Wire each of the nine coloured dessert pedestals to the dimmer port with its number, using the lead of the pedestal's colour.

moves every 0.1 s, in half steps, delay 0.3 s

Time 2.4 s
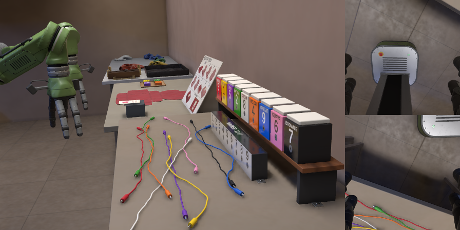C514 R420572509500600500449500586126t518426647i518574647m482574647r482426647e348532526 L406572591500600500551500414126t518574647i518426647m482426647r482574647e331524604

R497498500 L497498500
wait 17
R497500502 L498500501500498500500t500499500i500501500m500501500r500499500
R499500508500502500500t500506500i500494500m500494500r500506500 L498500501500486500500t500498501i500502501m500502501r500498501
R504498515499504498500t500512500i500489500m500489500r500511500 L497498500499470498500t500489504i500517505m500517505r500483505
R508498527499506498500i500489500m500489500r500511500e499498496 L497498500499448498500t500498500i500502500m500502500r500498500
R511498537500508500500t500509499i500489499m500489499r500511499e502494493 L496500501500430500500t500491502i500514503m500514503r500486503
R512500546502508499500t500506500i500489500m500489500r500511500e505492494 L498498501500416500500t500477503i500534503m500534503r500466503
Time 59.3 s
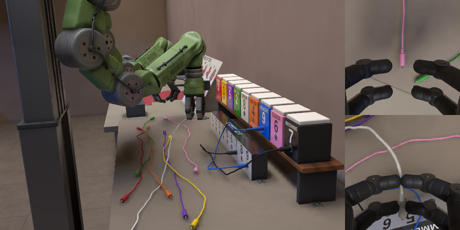C514 R521583559501600500514500599000t518492631i518506631m482511630r482488630e466544511 L489592673500600500415500447023t519519630i518480631m482480631r482519631e448549611

R570506492500474497500t500513491i500481486m500483489r500518489 L498498497500498500500
R554504494500486497500i500480485r500519488 L498498497
R535502496t500514490i500479485m500482488
R516502498i500479484m500481488r500520487
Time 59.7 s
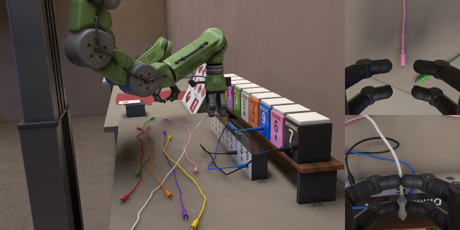C514 R538583558501600500491500600000t518492631i518506631m482511630r482488630e476540516 L489592673500600500415500447023t519519630i518480631m482480631r482519631e447548611

R503500498t500515489i500478483m500480487r500521486
Ri500477482m500479486r500521485
Rt500516488r500522484
Ri500476481m500478485r500523484
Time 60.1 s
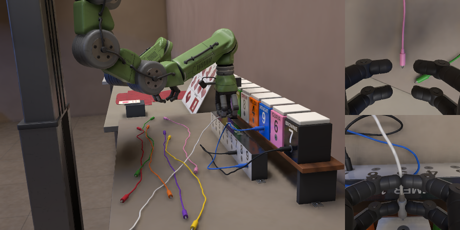C514 R543584558502600500489500599000t518492631i518506631m482510630r482488631e479539517 L489592673500600500416500446023t519519630i518480631m482480631r482519631e447548611

Rt500517487i500475480m500478484r500524483
Rm500477484
Ri500474479m500476483r500525482
Rt500518486i500474478m500476482r500526481
Ri500473477m500475481r500526480
Rt500519485r500527479
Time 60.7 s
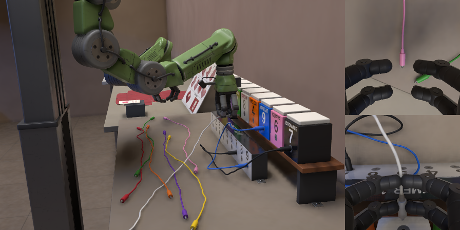C514 R543584558502600500489500599000t518492631i518506631m482510630r482488631e479539517 L489592673500600500416500446023t519519630i518480631m482480631r482519631e447548611

Ri500472476m500474480
Rt500520484i500471475r500528478
Ri500471474m500473479r500529477
Rt500520483i500470473m500473478r500529476
Rt500521483m500472478r500530476
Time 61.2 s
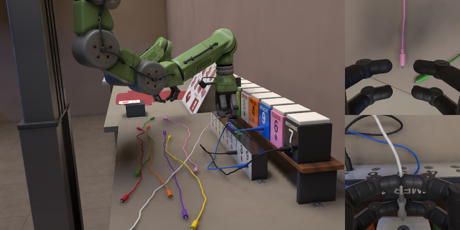C514 R543583558502600500489500599000t518492631i518506631m482510630r482488631e479539517 L489592673500600500416500446023t519519630i518480631m482480631r482519631e447548611

Rt500521482i500469472m500472477r500530475
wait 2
R504496499
R510494500500498503500
R514494499
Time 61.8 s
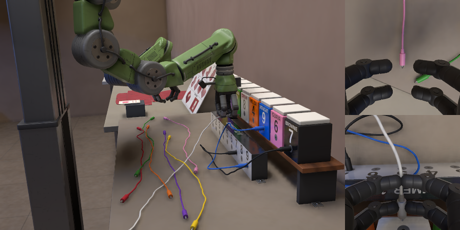C514 R543583558502600500489500599000t518492631i518506631m482510630r482488631e479539517 L489592673500600500416500446023t519519630i518480631m482480631r482519631e447548611

R516494501
R513496500
R512498499
R512498499
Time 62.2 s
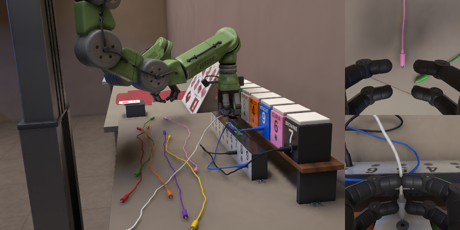C514 R546583559500600500488500599000t518492631i518506631m482510630r482488631e482538518 L489592673500600500416500446023t519519630i518480631m482480631r482519631e447548611

R510498500
R510496500
R512496499
R514496499
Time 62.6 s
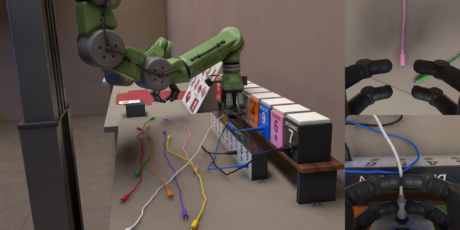C514 R549583559500600500488500599000t518492631i518506631m482510630r482488631e485537519 L489592673500600500416500446023t519519630i518480631m482480631r482519631e447548611

R517496499
R517496499
R522496499
hold
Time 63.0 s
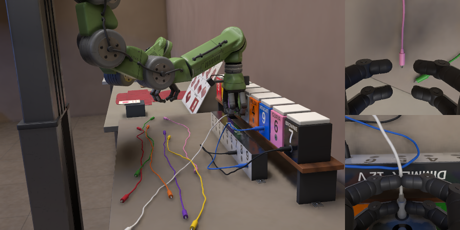C514 R550583559500600500488500599000t518492631i518506631m482510630r482488631e486537520 L489592673500600500416500446023t519519630i518480631m482480631r482519631e448548611

hold
hold
R509496498
R496496498
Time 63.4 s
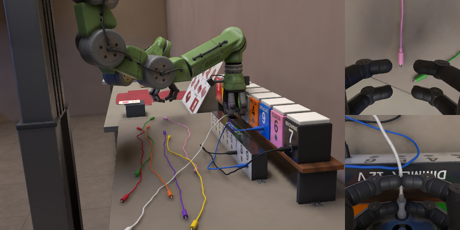C514 R550583559500600500488500599000t518492631i518506631m482510630r482488631e487537520 L488592673501600500416500446023t519519630i518480631m482480631r482519631e447548611

R494496499
hold
R496496498
hold
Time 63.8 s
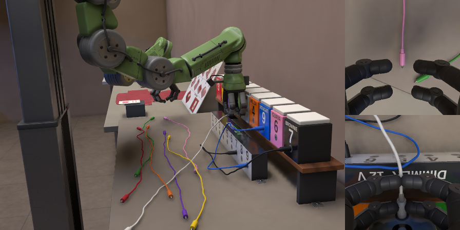C514 R550583559500600500488500599000t518492631i518506631m482510630r482488631e485537520 L490592673500600500416500446023t519519630i518480631m482480631r482519631e448548611

hold
R499498498t500520484i500471474m500473478r500529477 L500498477500504500500
R503498498t500510491i500483486m500483488r500519487 L504498452500508500500
Rt500496497i500503496m500500497r500502496 L507500424500512500500
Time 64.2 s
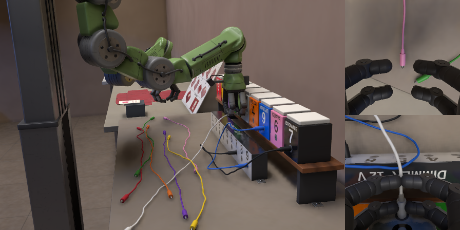C514 R550583559500600500488500599000t518492631i518506631m482510630r482488631e485537520 L489592673500600500416500446023t519519630i518480631m482480631r482519631e447548611

R503496498t500488500i500513499m500509501r500493500 L513504402500516500500
R502496499t500488500i500516500m500511501r500492500 L519506390500518500500
R499494498m500511502r500491501 L519508387500518500500
R493486498t500497500i500506501m500505501r500496501 L518510388499518498500
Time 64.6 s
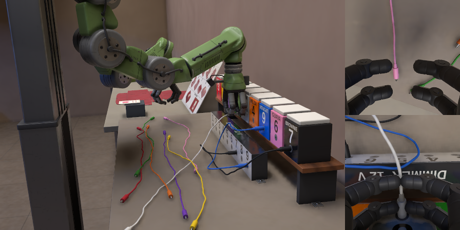C514 R550582559500600500488500599003t518489629i518508628m482511629r482487629e486537520 L491592659500600500411500454023t519519630i518480631m482480631r482519631e442549602

R486472495500502500500i500501500m500501500r500499500 L518510388499518498500
R473464485500508500500t500501500i500499500m500499500r500501500 L518508388497518500500
R461466469500514500500 L518508388497518500500
R452476456500526500500 L517506387499518498500
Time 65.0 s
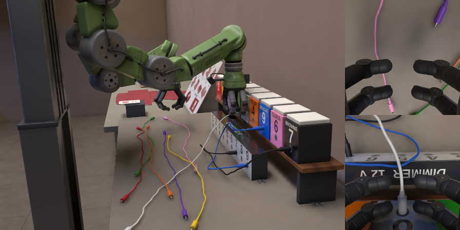C514 R549579559501600500489500599025t518480630i518520630m482521631r482480631e485536520 L496594635500600501406500466023t519519630i518480631m482480631r482519631e433551594

R447490447501534502500 L511504386499518498500
R450500438500538503500 L494496394497518500500
R456504433498538501500 L478486409497516500500
R465508431498538501500 L468480439497512500500
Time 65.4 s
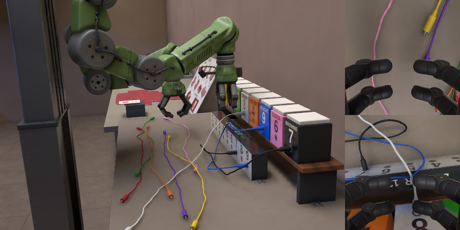C514 R540574551501600501506499600023t518481630i518520630m482520631r482480631e476537513 L500596611500600501402500479023t519519630i518480631m482480631r482519631e426551594

R470512427498540501500 L464480470497510500500
R475514428498538501500 L474486489
R480514427498538501500
R481514426498538501500
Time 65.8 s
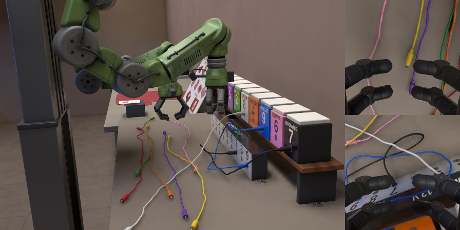C514 R533576536501600500534499594023t518481630i518520630m482520631r482480631e466540506 L494592597500600501401501489023t519519630i518480631m482480631r482519631e420550597

R484516427500538500500
R486516425500538500500
R486516425498538501500
R484516427498538501500
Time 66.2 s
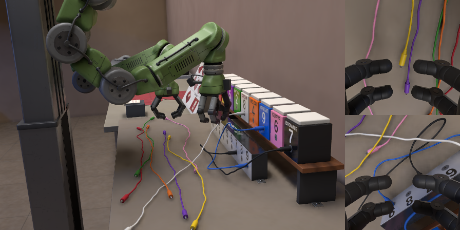C514 R529579520501600501559499581023t518481630i518520630m482520631r482480631e459543501 L493592597500600500401500490023t519519630i518480631m482480631r482519631e419550597

R484516427498538501500
R486514425497538500500
R486514425497538500500
R485514428500536500500
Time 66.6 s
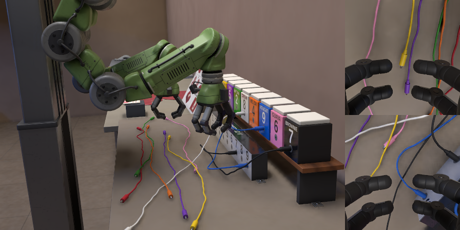C514 R526582504500600501580500560023t518481630i518520630m482520631r482480631e454546499 L493592597500600500401500490023t519519630i518480631m482480631r482519631e419550597

R485514428500536500500
R486514425498538501500
R484516427498538501500
R485516428497538500500
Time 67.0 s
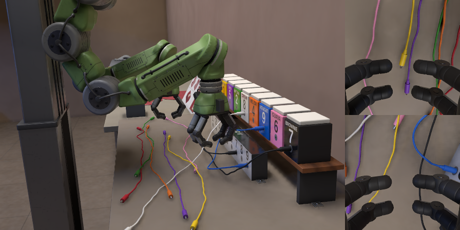C514 R523585488500600501593499536023t518481630i518520630m482520631r482480631e452548499 L493592597500600500401500490023t519519630i518480631m482480631r482519631e419550597

R486514425497538500500
R486512425498538501500
R485514428498538501500
R485516428498538501500
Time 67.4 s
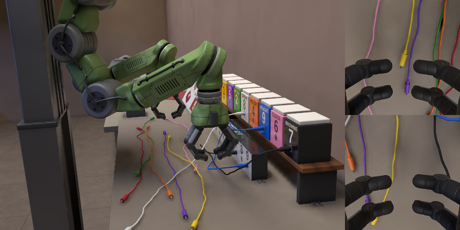C514 R521589471500600500600500508023t518481630i518520630m482520631r482480631e453550498 L493592597500600500401500490023t519519630i518480631m482480631r482519631e419550597

R484514427499536498500
R484514427499536498500
R484512427498538501500
R483510428498538501500
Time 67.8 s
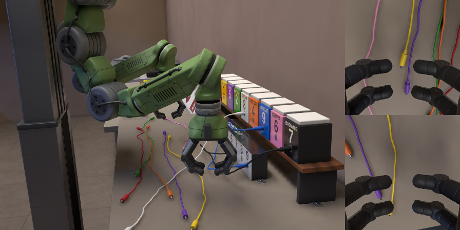C514 R518592455500600501598500480023t518481630i518520630m482520631r482480631e456552496 L493592597500600500401500490023t519519630i518480631m482480631r482519631e419550597

R481508432498536501500
R473500448497534500500
R466490468497530500500
R470482493500524500500
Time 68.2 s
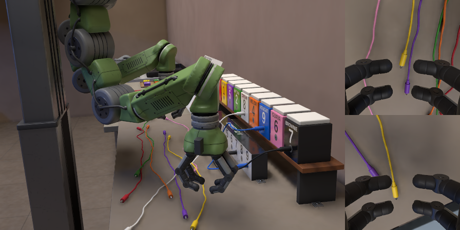C514 R515595440500600501588501453023t518481630i518520630m482520631r482480631e461553490 L493592597500600500401500490023t519519630i518480631m482480631r482519631e419550597

R478482511500518500500
R488488514
hold
hold
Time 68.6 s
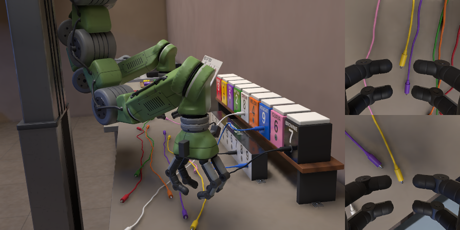C514 R509593436500600501578500438023t518481630i518520630m482520631r482480631e459552490 L493592597500600500401500490023t519519630i518480631m482480631r482519631e419550597

hold
R498500501
hold
R498498504
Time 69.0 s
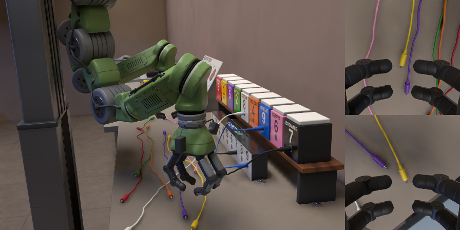C514 R509592437500600500578500437023t518481630i518520630m482520631r482480631e459552491 L493592597500600500401500490023t519519630i518480631m482480631r482519631e419550597

R496498505 L497502502
hold
hold
hold
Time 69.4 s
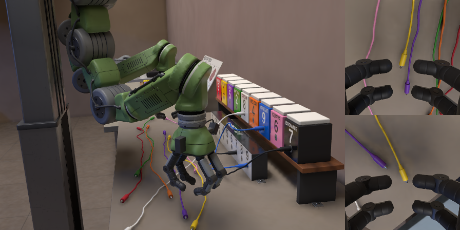C514 R508592438500600500578500437023t518481630i518520630m482520631r482480631e458552491 L493592597500600500401500490023t519519630i518480631m482480631r482519631e418550597

R501516504500496500500 L498514497500506500500
R504534509500490500500 L496534491500514500500
R507554512500482500500 L495554486500522500500
R505568514499478498500 L493568485500528500500
R503570510499482498500 L496568491500524500500
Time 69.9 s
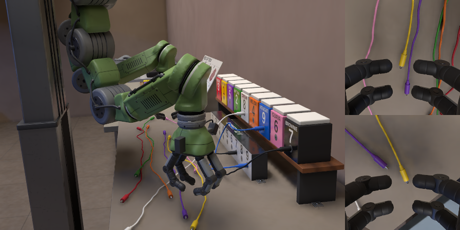C514 R508595438500600501579500439023t518481630i518520630m482520631r482480631e458554492 L493594596500600500400500493023t519519630i518480631m482480631r482519631e417550597

R502558506499488498500t500502500i500498500m500497500r500503500 L496560495499516498500t500498500i500503500m500503500r500497500
R500540503t500504500i500495500m500495500r500505500 L499542498t500496500i500505500m500505500r500495500
R497524502500498500500m500495500 L497524500i500505500m500505500r500495500
R498510501t500504500i500495500m500495500r500505500 L498508501t500496500i500505500m500505500r500495500
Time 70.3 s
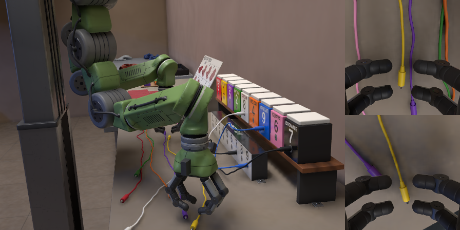C514 R510608440500600500587500450023t518481630i518520630m482520631r482480631e456556494 L492608594500600500401500510023t519519630i518480631m482480631r482519631e415553598

Rt500503500i500495500m500495500r500505500 L498502501t500497500i500505500m500505500r500494500
Rt500503500i500495500m500495500r500505500 Lt500497500i500505500m500505500r500495500
Rt500503500i500495500m500495500r500505500 Lt500497500i500505500m500505500r500494500
Rt500503500i500495500m500499500r500501500 Lt500496500i500505500m500501500r500499500
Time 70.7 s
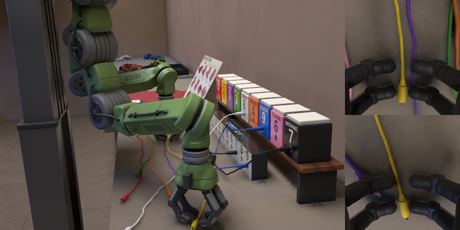C514 R510613441500600501587501451013t518485630i518514630m482514631r482486631e456557495 L492613593500600500401500512013t519515630i518486631m482486631r482514631e415553598

R500498500t500504500i500495500m500500499r500500499 L498500501t500496500i500505500r500500499
R508500497t500504500i500495500m500500499r500500499 L498506501t500496500i500505500m500500499
R516500491t500504500i500495500 L498510501t500496500
R519498488t500504500i500495500 L498512501t500496500i500505500
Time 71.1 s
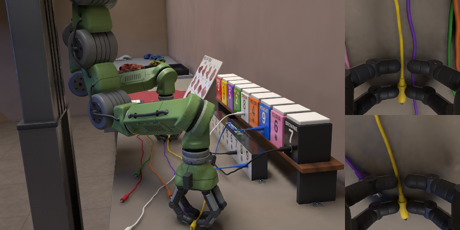C514 R510613441500600500587500451004t518489630i518509630m482512631r482488631e456557495 L492613593500600500401500512004t519511631i518491631m482488631r482511632e415553598

R518500491t500504500i500495500 L498516501t500496500i500505500
R512504496t500505500i500495499 Lt500497498i500506497m500505498r500495498
R504508499t500501499i500497498m500499500r500501500 Lr500494498
R503512500t500504496i500492494m500494497r500506497 Li500506496
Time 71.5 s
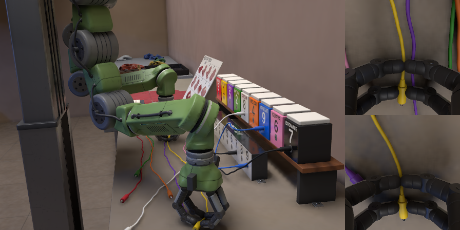C514 R513613439500600500587500451000t518492631i518505632m482512631r482488630e459556492 L492614593501600500401501511000t519508631i518495631m482489630r482512630e415553598

R502516499t500505496i500491494m500493497r500507497 Lt500496498i500507496m500506498r500493497
R500516500i500491494m500493497r500508497 L497514500501502502500t500495498i500508496m500507497
R500514500t500507497i500490494m500493497r500509497 Lm500508497r500492497
Ri500489494m500492497 Lt500494497i500509495m500509496r500491496
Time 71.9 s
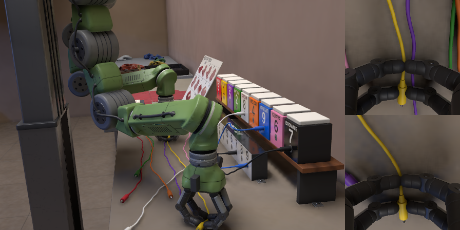C514 R514614438500600500587500451000t518492631i518505631m482511630r482488630e459556491 L492614593501600499401501511000t519508630i518495630m482489629r482511630e415553598

Rt500508496i500489493m500491496r500510496 Li500510495r500490496
R501512502i500488493m500490495r500511495 Lt500493496i500511494m500510495r500489495
R502502503t500509496i500487492r500512495 L499508498i500512493m500511495
R505484506t500510495i500486491m500489494r500513494 L499502498m500512494r500488494
